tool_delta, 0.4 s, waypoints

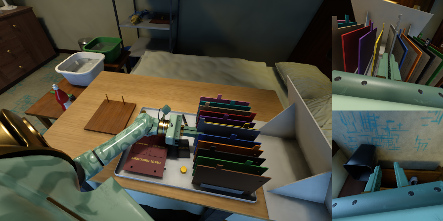R 313 905 -397, 38 91 -18, 4 18 98, 30. L 126 462 330, 98 1 -18, -18 0 -98, 2. Base. Head 39 46. Camera 1361, 0 72 70, 100 0 0

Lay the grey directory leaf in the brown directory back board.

R500500500 L515500496500501500498 B500500500 E499500
